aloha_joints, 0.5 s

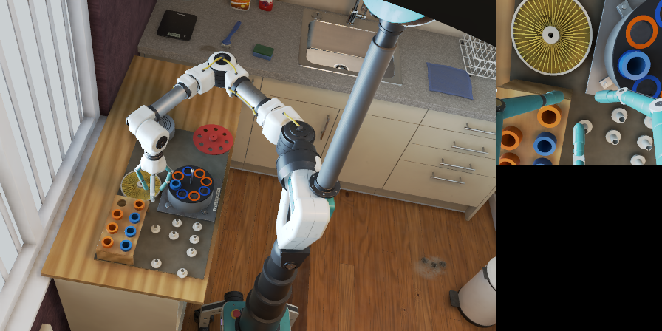R joints 91 60 -98 107 -92 82 76, 459 -240 123, 0 0 -100, -87 49 0, 47, tips 0 -30 200, 26 15 199, -26 15 199. Torso joints 477. Base. Camera 387 828 1610, -14 -62 -77, -99 5 14
[1.582, 1.040, -1.715, 1.865, -1.610, 1.439, 1.334, 0.27, 0.000, -0.030, 0.200, 0.026, 0.015, 0.199, -0.026, 0.015, 0.199, 0.477, 0.000, 0.000, 0.000]

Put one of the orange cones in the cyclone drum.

[1.578, 0.935, -1.711, 1.758, -1.599, 1.442, 0.904, 0.27, 0.000, -0.030, 0.200, 0.026, 0.015, 0.199, -0.026, 0.015, 0.199, 0.478, 0.000, 0.000, 0.000]
